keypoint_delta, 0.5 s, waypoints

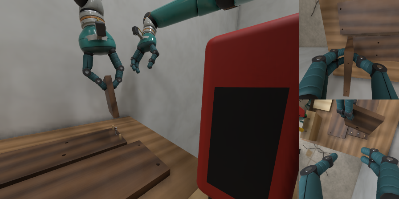R -28 -75 421, -14 92 -36, -80 10 59, 54, tips 0 -36 145, 12 35 147, -12 35 146. L -122 -3 299, 17 98 5, -86 17 -47, 9, tips 0 13 144, 12 -13 146, -12 -13 146. Base. Camera 197, 0 14 99, 100 0 0

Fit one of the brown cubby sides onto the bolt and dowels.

R418530504488479466560521518t500499500i500500500m500500500 L533516516475500503457508497t500469481i500527485m500528485 B500501500
